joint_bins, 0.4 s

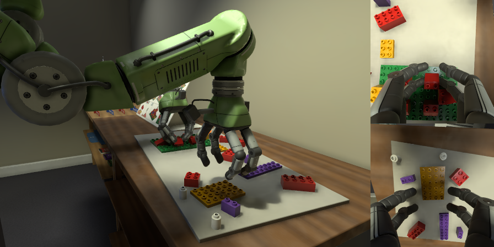R joints -1 -26 60 78 122 146 24, 425 -194 816, 0 0 -100, -14 99 0, 58, tips 18 -37 138, 18 37 138, -18 37 138, -18 -37 138. L joints 1 -17 43 83 154 135 138, 440 106 793, 1 -40 -92, -100 -4 0, 21, tips 18 21 145, 18 -16 144, -18 -22 146, -18 21 146. Torso joints 674. Base. Camera 174 -596 1018, 37 90 -23, 93 -38 0

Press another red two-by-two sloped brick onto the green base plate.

128 129 128 127 128 128 128 118 128 128 128 128 128 128 128 128 128 128 128 128 128 130 118 126 137 113 135 0 128 117 123 128 143 121 128 143 119 128 112 119 128 128 128 128
